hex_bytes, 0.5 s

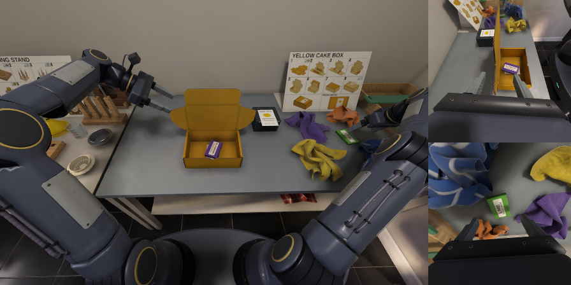R 654 503 493, -1 93 37, -100 0 -2, 95. L -162 347 477, 79 61 8, 1 12 -99, 62. Base. Head 0 50. Camera 592, 0 77 64, 100 0 0

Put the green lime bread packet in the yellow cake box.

82B830B2C800800800230809801802800800800702800800800800800
